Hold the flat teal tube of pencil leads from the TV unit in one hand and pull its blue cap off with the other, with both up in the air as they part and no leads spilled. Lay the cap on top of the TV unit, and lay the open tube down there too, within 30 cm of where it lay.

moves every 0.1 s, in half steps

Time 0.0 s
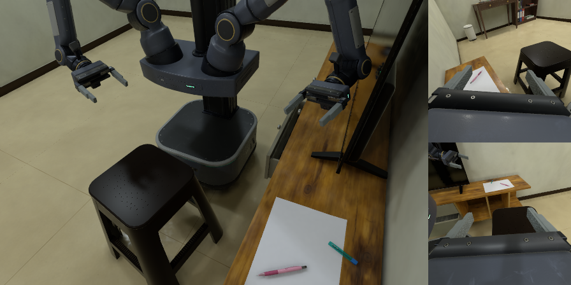C544 R411606432573531439436499423110e370518503 L556609388425527440445524580110e571523443

R499498502 L499498502
R499504502 L499504502
R499516502e500518500 L499516502e500518500
R499534502e500536500 L501532503e500536500
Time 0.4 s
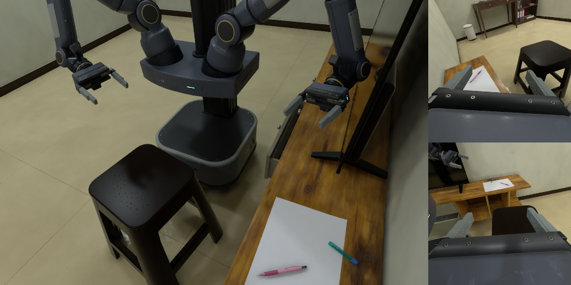C544 R411609432573531439436499423110e370519503 L555612388425527440445524580110e572525442

R501546503e498546499 L501546503e503546499
R501550503e496550494 L499550502e505550498
R499548502e497548497 L500548500e503548497
R500542500e498544499 L502540501e500542500
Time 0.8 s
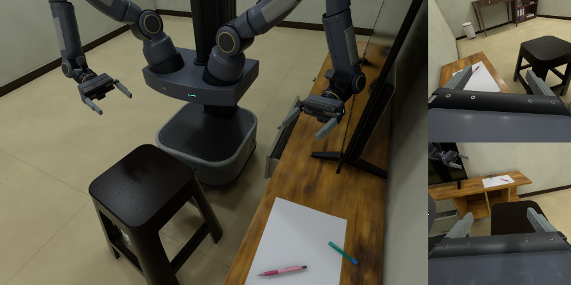C544 R411619432573531439436499423110e369529502 L556623388425527440445524580110e572535442

R499538502e500542500 L501538503e500540500
R499534502e502538501 L499534502e497538501
R499526502e508530507 L499526502e494532504
Re506516507
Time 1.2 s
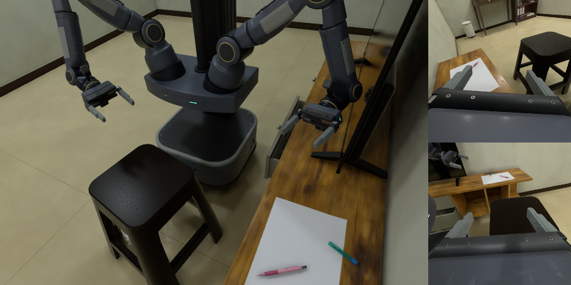C544 R411626432573531439436499423110e370537503 L556629388425527440445524580110e572543442

hold
hold
hold
hold
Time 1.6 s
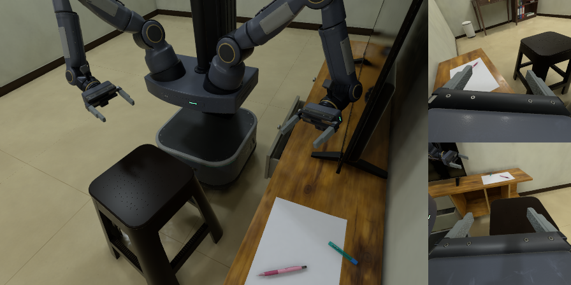C544 R411626432573531439436499423110e370538503 L556629389425527440445524580110e571543443

L498504489503492503460
L499510474506482507460
L499514459511476511460
L501516449512470513500
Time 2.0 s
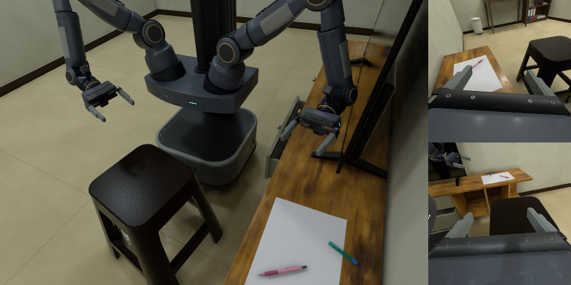C544 R411626432573531439436499423110e370538503 L556632382432526432433516573107e572544441

L503518443514468514500
L507518445516468513460
L510516442517468511460
L513516439517466511460
